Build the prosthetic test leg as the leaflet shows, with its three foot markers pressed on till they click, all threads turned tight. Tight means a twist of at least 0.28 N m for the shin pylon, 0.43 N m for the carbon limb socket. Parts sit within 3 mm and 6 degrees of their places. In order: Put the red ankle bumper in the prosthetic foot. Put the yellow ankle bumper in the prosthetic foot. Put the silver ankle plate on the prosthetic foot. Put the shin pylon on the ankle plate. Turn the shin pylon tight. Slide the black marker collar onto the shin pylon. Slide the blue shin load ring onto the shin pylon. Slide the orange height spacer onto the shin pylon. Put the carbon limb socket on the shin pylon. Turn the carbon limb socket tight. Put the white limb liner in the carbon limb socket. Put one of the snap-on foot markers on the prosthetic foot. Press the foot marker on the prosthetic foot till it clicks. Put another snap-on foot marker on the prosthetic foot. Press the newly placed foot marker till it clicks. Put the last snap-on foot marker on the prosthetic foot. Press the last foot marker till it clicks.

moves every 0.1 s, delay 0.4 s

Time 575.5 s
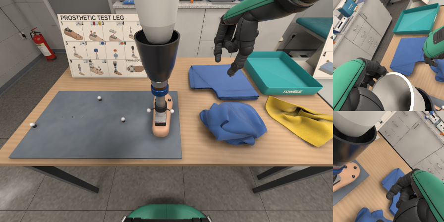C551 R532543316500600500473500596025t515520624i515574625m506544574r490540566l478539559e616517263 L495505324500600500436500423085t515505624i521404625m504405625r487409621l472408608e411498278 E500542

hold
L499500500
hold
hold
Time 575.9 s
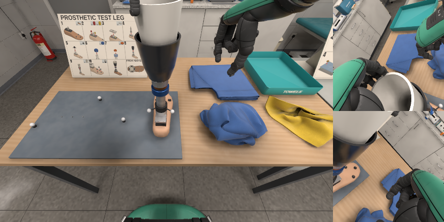C551 R532543316500600500473500596025t515520624i515574625m506544574r490540566l478539559e616518263 L495517323500600500436500423085t515505624i521404625m504405625r487409621l472408608e407503278 E500542

hold
L500500500501500501500
L500502500501500502500
L500504500500501502500
L500505500
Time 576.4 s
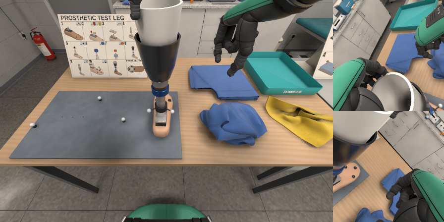C551 R532544316500600500473500596025t515520624i515574625m506544574r490540566l478539559e616517263 L495518324500600500436500423085t515505624i521404625m504405625r487409621l472408608e406503278 E500542

L500505500500500501500
L500504500
L500504499i498509501m501505500r501503500
L500504499
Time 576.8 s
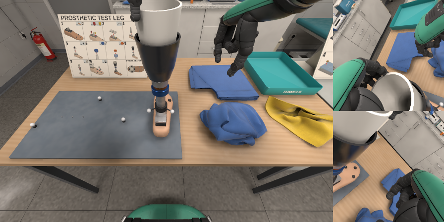C551 R532543316500600500473500596025t515520624i515574625m506544574r490540566l478539559e616517263 L495519324498600501436499423085t515505624i521404625m504405625r487409621l472408608e407503279 E500542

L500504500
L500505500
L500505500
L500504500
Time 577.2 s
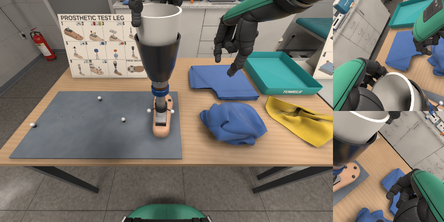C551 R532543316500600500473500596025t515520624i515574625m506544574r490540566l478539559e616517263 L495521324497600501436499423085t515505624i521404625m504405625r487409621l472408608e406504279 E500542

L500504499
L500505499
L500504500
L500504500
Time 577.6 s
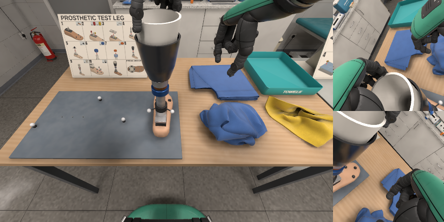C551 R532543316500600500473500596025t515520624i515574625m506544574r490540566l478539559e616517263 L495523324497600501436499423085t515505624i520404625m504405625r488409621l472408608e406505279 E500542

L500504499
L500504499
L500503500
L500499500
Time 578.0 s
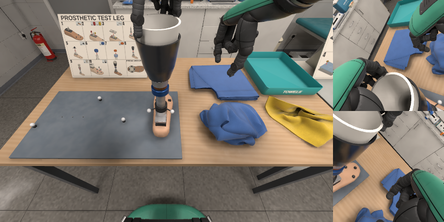C551 R532543316500600500473500596025t515520624i515574625m506544574r490540566l478539559e616517263 L495525324497600501436499423085t515505624i520404625m504405625r488409621l472408608e405506279 E500542

hold
hold
hold
hold
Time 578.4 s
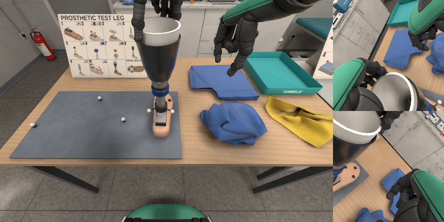C551 R532543316500600500473500596025t515520624i515574625m506544574r490540566l478539559e616517263 L495527324497600501436499423085t515505624i520404625m504405625r488409621l472408608e405507279 E500542

hold
Lt500485502m501504500
L500500500t500493501i500504501m500502500r500501500
Lt500501500i500499500m499500500r500499500
Lm500499500l500499500
Lt500501500i500499500m500498500r500498500l500498499
Lt500501500i500498500m501497500r500497500l500497499
Lt500502500i500497500m500496500r500496500l500496498
Lt500508497i500491498m500490499r500489500l500490495
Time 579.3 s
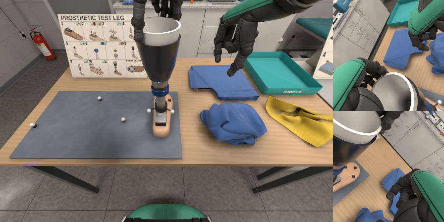C551 R532543316500600500473500596025t515520624i515574625m506544574r490540566l478539559e616517263 L495527324497600501436499423088t515507624i521403625m503404625r487408621l472408608e405507279 E500542

Lt500511495i500488496m500487497r500485498l499484491
Lt500507497i500491497r500487497l499486492
Lt500501499m500496499r500492498l499491494
Lt501499500m500499500
Ll499496497
Lt503500500
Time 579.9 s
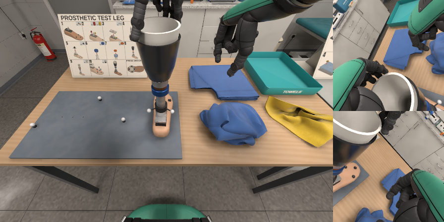C551 R532543316500600500473500596025t515520624i515574625m506544574r490540566l478539559e616517263 L495527324497600501436499423096t515516621i521393623m504393624r487396621l473399604e405507279 E500542

Lt499501500
Lt499501500
hold
hold
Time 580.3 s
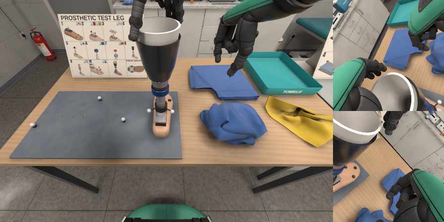C551 R532543316500600500473500596025t515520624i515574625m506544574r490540566l478539559e616517263 L495527324497600501436499423096t516517621i521389622m504389623r487388619l472393600e405507279 E500542

L500491499
L500483500
L500480500
L500483500
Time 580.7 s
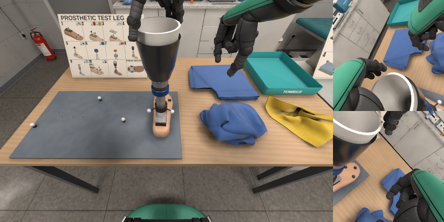C551 R532543316500600500473500596025t515520624i515574625m506544574r490540566l478539559e616517263 L495527324497600501436499423096t515518621i521389622m504389623r487388619l472392600e405507279 E500542

L500490500
hold
hold
hold
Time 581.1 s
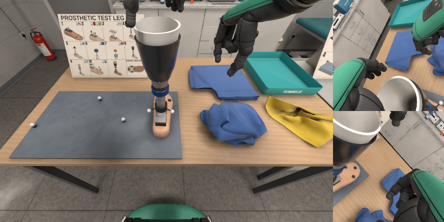C551 R532543316500600500473500596025t515520624i515574625m506544574r490540566l478539559e616517263 L495520324497600501436499423096t515518621i521389622m504389623r487388619l472392600e406505279 E500542

Lt500499500i500501500m500507501r500502500
Lt500498501i498503501m500533497r500521502l501508504
Lt500496502i496504502m501557478r501557487l502535507
Lt500496502i495504502m502555456r502565462l506563487
Lm502531462r503543448l506557458
Lt500498501l502528457
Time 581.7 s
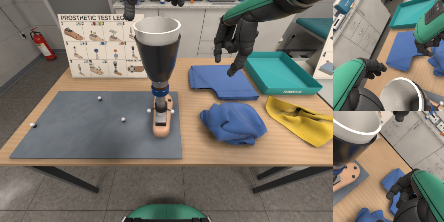C551 R532543316500600500473500596025t515520624i515574625m506544574r490540566l478539559e616517263 L495519324497600501436499423096t515517621i521389622m504390623r487388619l472391599e407504279 E500542

Lm501502493l501505476
Lm500501494r500500495l501500494
L498499500t500497501i500503501l501500496
L489499501500502500500t500491502i500508502
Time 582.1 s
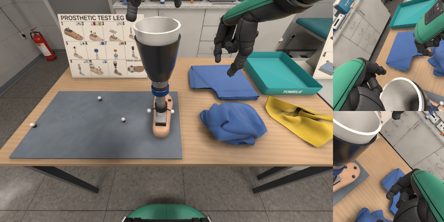C551 R532543316500600500473500596025t515520624i515574625m506544574r490540566l478539559e616517263 L495519324497600501436499423074t515514623i516394623m506455584r489459583l477457587e407504279 E500542

L478500503500504500500t500487501i500511501
L464500505500506500500t500488500i500513500
L453500506500508499500t500490500i500511500e471515483
L448502507499509499500t499489500i499512500e470517480
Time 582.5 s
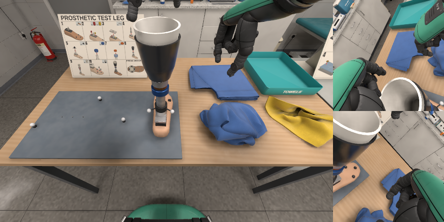C551 R532543316500600500473500596025t515520624i515574625m506544574r490540566l478539559e616517263 L495519324497600501436499423071t515512623i515395624m506457575r490460566l479462562e407504279 E500542

L448507507499510500500t500487500i500513500e474519482
L456521506500511500500t500489500i500512500e477523484
L467535504500511500500t500490500i500512500e478525483
L480546502499511500500t500491500i500510500e483523486
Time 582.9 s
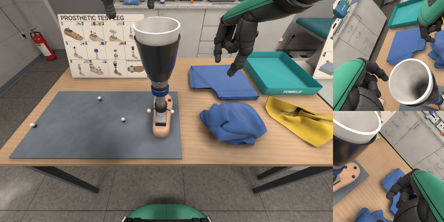C551 R532544316500600500473500596025t515520624i515574625m506544574r490540566l478539559e616518263 L481519326498600501430499429048t516497624i515411625m506457574r490460566l479461560e398509274 E500542

L490551501499510500500t500491500i500505500e487522488
L495553500500509500500t500500499i500503500e490520490
L496554500500509500500t500495499i500508499m500499499r500500499l500499498e491519490
L496553500500509499500t499500500i500501500m500499500r500499500l500500499
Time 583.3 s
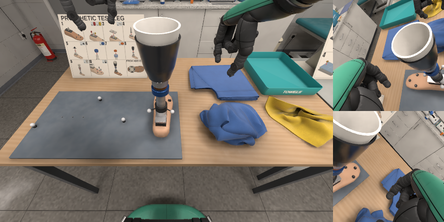C551 R532544316500600500473500596025t515520624i515574625m506544574r490540566l478539559e616518263 L462528328498600501419499441026t515483625i515426625m506457574r490460566l479461560e387519267 E500542

L496554499500509499500t500494499i500504499r500500499
L496554500500509500500t500500501i500497500r500500501l500500501
L496553500500509500500t500498500i500502500
L496553500500509500500t500500501i499498501
